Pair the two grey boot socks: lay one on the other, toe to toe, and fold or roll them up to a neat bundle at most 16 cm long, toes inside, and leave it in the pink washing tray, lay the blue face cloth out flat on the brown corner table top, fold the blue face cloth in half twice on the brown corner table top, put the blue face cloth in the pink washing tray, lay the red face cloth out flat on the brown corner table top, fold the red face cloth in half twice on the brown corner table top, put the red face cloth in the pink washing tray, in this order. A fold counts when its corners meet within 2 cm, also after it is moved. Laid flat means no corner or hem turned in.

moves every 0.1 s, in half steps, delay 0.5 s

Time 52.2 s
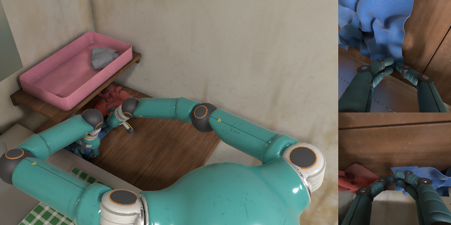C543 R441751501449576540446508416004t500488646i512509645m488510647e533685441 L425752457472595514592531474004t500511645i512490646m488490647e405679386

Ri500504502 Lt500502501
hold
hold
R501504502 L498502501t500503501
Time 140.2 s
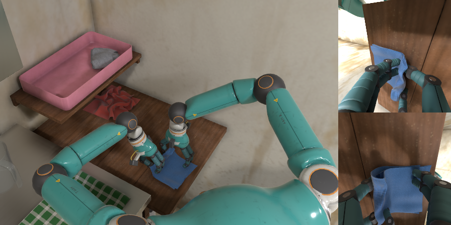C543 R512752457498600502586502448077t500452646i512546647m488547647e578658445 L496747438544589489423544546001t500522645i512504644m488505644e424693386

R505502493i500502500
R505502493
R505500493
Rm500501499
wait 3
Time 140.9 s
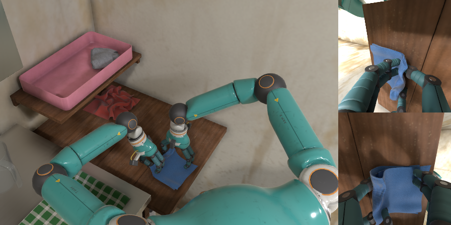C543 R513752456498600502586503448080t500451646i512548647m488548647e578658445 L496747438544589489423544546001t500522645i512504644m488505644e424693386

R498494501492502489500
R496488502483504477500
R493490499489502483500
hold
R500498500499500498500
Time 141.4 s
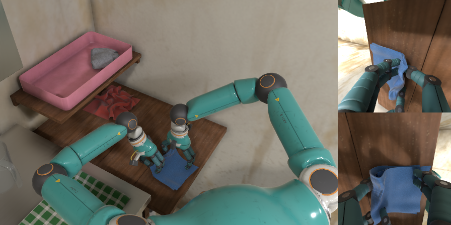C543 R513752455498600502586502448081t500451646i512548647m488548646e579658445 L496747438544589489423544546001t500522645i512504644m488505644e424693386

hold
hold
R498498501497504495500t500504500i500496500m500495501
R496492500493506488500t500505500i500495500m500494501
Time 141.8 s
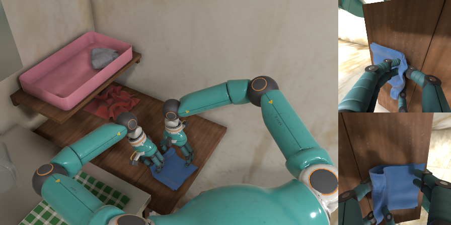C543 R513750455509599494584489447081t500450646i512548647m488549646e573660444 L496747438544589489423544546001t500522645i512504644m488505644e424693386

R494490501492506486500i500495500
R494492501491506487500i500495500m500495500
R496494502490506485500t500502500i500495500m500496500
R496492502490506485500i500495500m500495500
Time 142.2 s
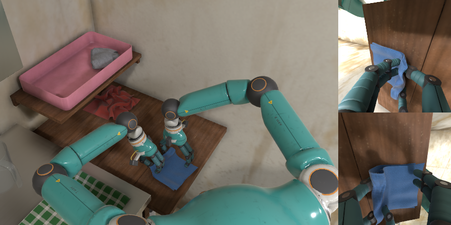C543 R513750456510599493584488447081t500451646i512548647m488549646e573660444 L496747438544589489423544546001t500522645i512504644m488505644e424693386

R496492502491506487500t500504500i500495500m500495500
R496494502491506487500t500505500i500495500m500495500
R495496503491506487500i500495500m500495500
R497496504491506487500t500505500i500495500m500495500
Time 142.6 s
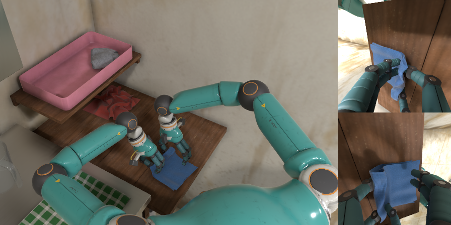C543 R512748456520597486579476444070t500455646i512542647m488542647e567662443 L496747438544589489423544546001t500522645i512504644m488505644e424693386

Rt500505500i500495500m500495500
R500502500t500505500i500495500m500495500
R501504502500500500500t500505500i500495500m500494500
R501504502t500505500i500495500m500494500
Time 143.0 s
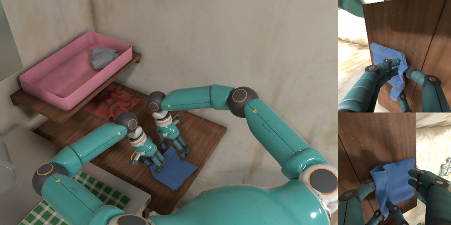C543 R511746456529593478573463442061t500459646i512537647m488537647e559667440 L496747438544589489423544546001t500522645i512504644m488505644e424693386

R501502502t500505500i500495500m500494500
R501502502t500505500i500495500m500494500
R499504503t500506500i500495500m500494500
R496504502t500506500i500495500m500494500
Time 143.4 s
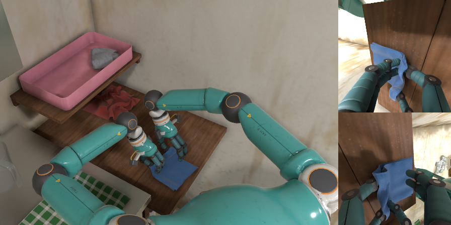C543 R511746456532591474570458442050t500464646i512531647m488531647e555670437 L496747438544589489423544546001t500522645i512504644m488505644e424693386

R495504503t500506500i500495500m500494500
R495502503t500506500i500495500m500494500
R496502505t500506500i500495500m500494500
R496502505t500506500i500495500m500494500
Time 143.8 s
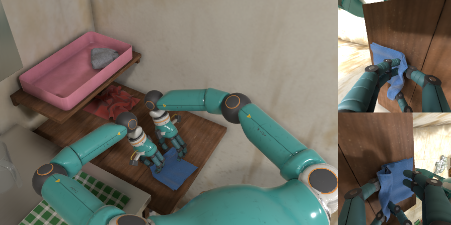C543 R511747457532591474570458442038t500470646i512526647m488525647e555671437 L496747438544589489423544546001t500522645i512504644m488505644e424693386

R496502502t500506500i500495500m500494500
R496502502t500506500i500495500m500494500
R496504505t500506500i500495500m500494500
R496504505t500506500i500495500m500494500
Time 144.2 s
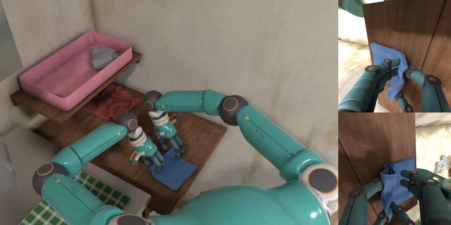C543 R510747457533591474570458442025t500477646i512520647m488518647e553672437 L496747438544589489423544546001t500522645i512504644m488505644e424693386

Rt500506500i500495500m500494500
Rt500506500i500495500m500493500
Rt500506500i500494500m500493499
Rt500505499i500494499
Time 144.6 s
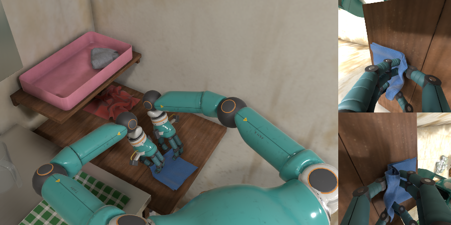C543 R510748458533591474570458442012t500484646i512515647m488511647e552674436 L496747438544589489423544546001t500522645i512504644m488505644e424693386

Rt500503498i500492499
Ri500492499m500495498
Rt500503498i500492499
Rt500507497i500495497m500494497
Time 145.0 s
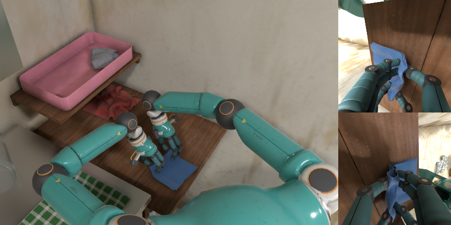C543 R509748458533591474570458442003t500489647i512511648m488507649e550675435 L496747438544589489423544546001t500522645i512504644m488505644e424693386

Rt500513495i500492496m500490496
Rt500519492i500488493m500486493
Rt500520491i500486493m500484493
hold
hold
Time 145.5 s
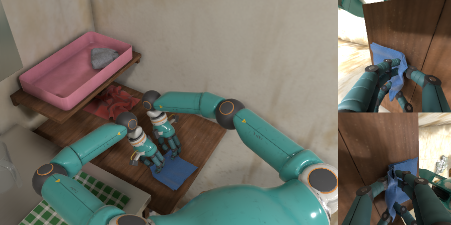C543 R509748458533591474570458442003t500486647i512507649m488506648e550675435 L496747438544589489423544546001t500522645i512504644m488505644e424693386

R504480498504494507500m500484492 L511480494505500509500
R508456498509488513500 L521458489511500517500
R514436497513486520500 L528440485514500522500
R513434495516484525500 L528436485514500526500
R504432500517488527500 L517434493516500530500
R494436506518492529500e559432505 L500440500519500531500
R481442510518496529500 L484446509519500531500
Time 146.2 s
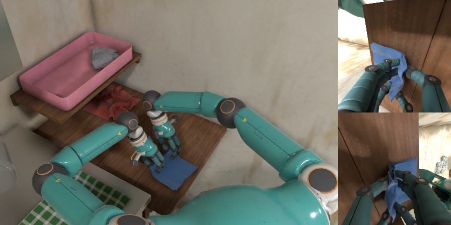C543 R509747458531592475572460443002t500488647i512507647m488505648e553672436 L497746438542590490422541547001t500522645i512505644m488505644e424692386

R475446513518500529500 L476448515516500530500
R473454517516500530500 L473454517516500530500
R470456521519500531500 L469458519518500529500
R466468521519500531500 L464468522517500527500e508460502
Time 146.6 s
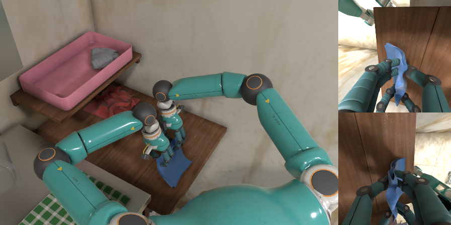C543 R511731458513599491584484448001t500487647i512507647m488505648e572650442 L501731436521598504415516551001t500522645i512505644m488505644e427677392

R460478524519500531500 L459480524514500526500
R458490527519500531500 L455490526513500525500
R462502523517500532500 L460502524514500522500
R489532508515502528500 L488530507511500517500
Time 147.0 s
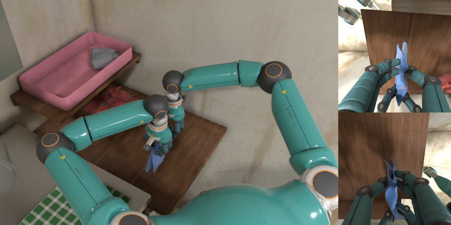C543 R504719462491599505585511449001t500487647i512507647m488504648e581643441 L495720439498598517415489551001t500522645i512505643m488505644e430667395

R520558491515502524500 L519558490506500511500
R542568477512500518500 L541566478
R552564470507500512500 L550562471
R555562468505500509500 L554560466499500498500
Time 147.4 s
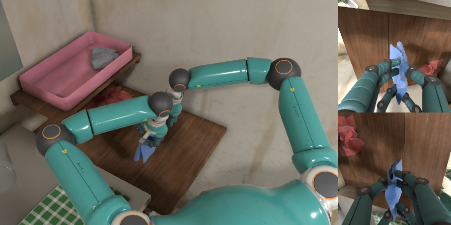C543 R496715467471594518581534452001t500487647i512506647m488504648e584642442 L487716444481594527418470549001t500522645i512505643m488505644e431663395

R557560467505500509500 L556558465498500496500
R559554466504500507500 L558554464497500495500
R559548466506500506500e556546504 L560550463496500493500e539532522
R555542468505500504500e553540501 L557540467497500495500
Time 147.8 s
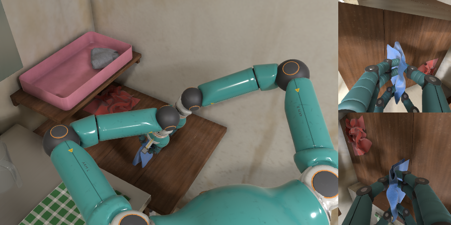C543 R498725466455585528573553456001t500487647i512506647m488504647e592645443 L489726443473591532421460547001t500522645i512505643m488505644e434668398

R550534471502500504500e548536497 L551532468498500496500
R541522476e540526494 L540522474
R532512483e531514495 L531514481
R518506491e514506497 L518508491
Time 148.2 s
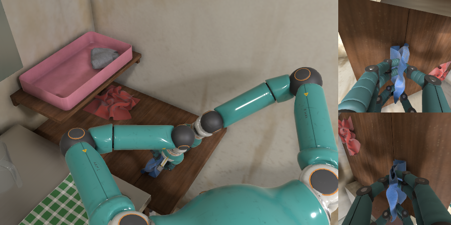C543 R511738458450581530569559458001t500487647i512506647m488504647e605653446 L501739436475592531421463548001t500522645i512505643m488505644e442677404

R505502497e504502498 L505500497
L500498500
hold
hold
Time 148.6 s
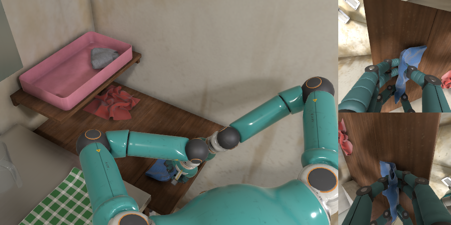C543 R522746451447579531568561459001t500487647i512506647m488504647e615661445 L513746429478593530419465548001t500522645i512505643m488505644e451682408

hold
Rt500517491i500490495m500488494 L496498502t500490497i500503499m500503499
R498500501t500507495i500500498m500500497 L495500503t500496499i500489502m500489502
R496500502t500495498i500511500m500513499 L495500503t500504501i500478503m500478503
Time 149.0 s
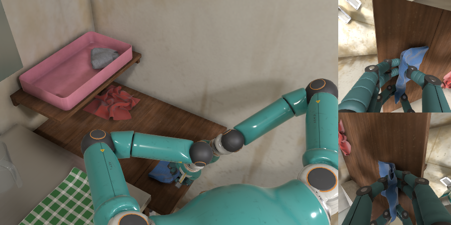C543 R524746450447579531568561459001t500487647i512506647m488504647e618662445 L515746428478593530419465548001t500522645i512505643m488505644e453683408

Rt500491499i500515500m500517500 L495500503t500508501i500472502m500474502
R498500501t500489500i500515500m500518500 L496500505i500475501m500476501
R498500501i500509500m500510500 L494500506m500484500
R498500501t500497500i500503500m500504500 L493500504m500491500
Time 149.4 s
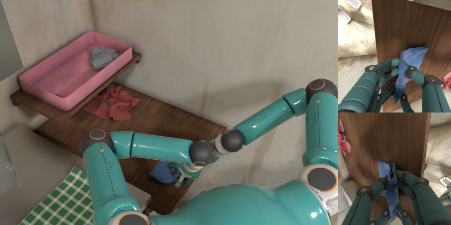C543 R524747450447579531568561459001t500487647i512506647m488504647e617662445 L515747428478593530419466548001t500522645i512504644m488504644e453683408

R498500501 L495500503i500497500
R498500501m500499500 L496500502
hold
hold
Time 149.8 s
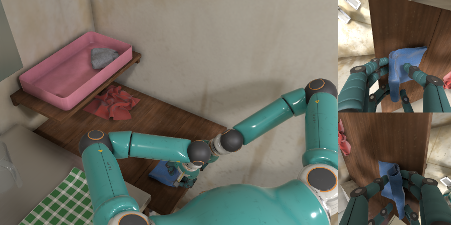C543 R524747450447579531568561459025t500478645i512520646m488520646e617662445 L514747429478593530419466548034t500528645i512477646m488478646e452683408

hold
R516490491494500489500 L517488486502502504500
R530478484488504477500 L536478474501502506500
R524464489482516471500e460418490 L534474475501500511500
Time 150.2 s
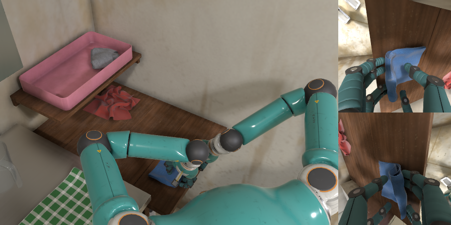C543 R523747451447579531568561459028t500477645i512522646m488522646e617662445 L512747429478593530419466548040t500529646i512472646m488472646e451682407

R508458498477528469500e441418488 L521480480501498515500e552474520
R489462506477536474500e436440491 L510484485503496514500e544466515
R481472510481542481500e441466495 L504490491501496511500e532470508
R477486512484546491500e448488501 L501496493e516476505
R474498514487550498500 L498500496e504480503
